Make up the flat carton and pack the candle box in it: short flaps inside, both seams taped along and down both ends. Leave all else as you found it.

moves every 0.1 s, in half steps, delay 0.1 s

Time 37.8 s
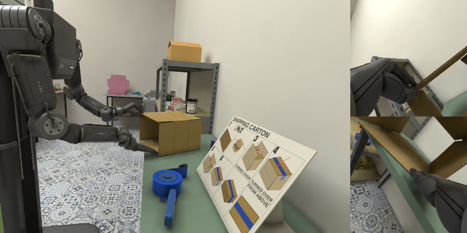C512 R464607477514599510579483559023t546587563i522621581m502624590r485621582l467603572e398546400 L453555531583543534460590483000t514472604i521460604m504458604r490462602l476460592e344530545

R491440446499448501500m501502498 L501500493500502500500
R498442445500438503500m502507494 L499500496t502481492
R505444443500434503500m503508493
R507456453500446503500m502507493
R505472466m501505495
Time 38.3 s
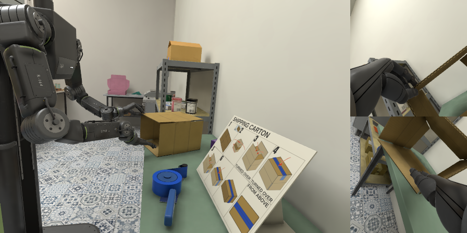C512 R463596468510599512556484581023t546587563i522621581m503623591r485621582l467603572e411540379 L454554529584543533460590484000t515472604i522460604m504458604r490463601l476460592e345531545

Li494511495
hold
hold
hold
Ri500499501
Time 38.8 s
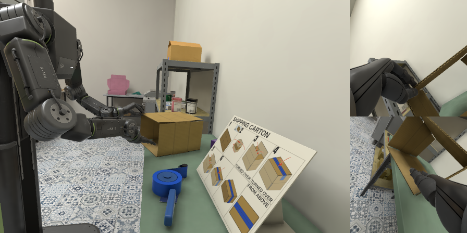C512 R464592464507599513544485588025t546587563i522621581m504628586r485621582l467603572e419534372 L454554529584543533460590484000t515471604i520459605m504458604r490464601l476460592e345531545

Rt511492505i499495506m500498503
Rt519470519i498488513m500488510r501495505l501499501
Rt511445533i496476519m500476516r502489510l503497504
Rt480426538i496474518m500467516r503481514l506492509
Rt455428526i497480512m500475510r503479513l509485513
Rt456453512m500484504r502484509l507489510
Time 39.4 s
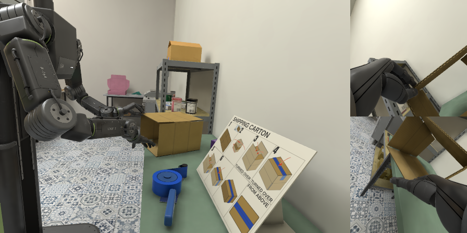C512 R464592464507599513544485588050t561540593i519598600m504607601r487611591l469600575e419534372 L454554529584543533460590484000t514471604i520459605m504458604r490464601l476460592e345531545

Rt473473499m500493501r501487506 Lt501482493i496512494
Rt490488497r501492503l501497502
R499494501503500497500t493501499i500497501m500495500r501491502l501498502
R503478506514502491500t495510501i500492501m500490500r500489501l501495503
R506462508527506484500t496516501i500488500m500488500r500487500l501491504
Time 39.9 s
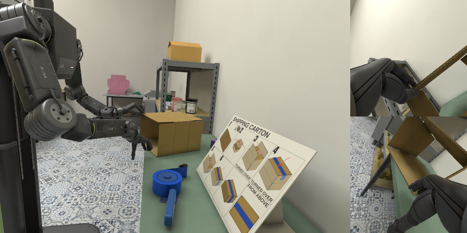C512 R464592464507599514544485588081t517491604i517587605m504590605r489590602l476586587e419534372 L454554529584543533460590484000t514471604i519459605m504458604r490464601l476460592e345531545

R509448511535508479500t498513500m500488500r500488500
R510444513538508476500t499511500m500488500r500488500l500491503
R511440514539508474500t500511500i500495499m500488500r500487500l500490501
R511440514541508473500t500513500i500490500m500488500r500488500l500486501
R511440514542510474500t500505500i500487500m500488500r500488500l500488500
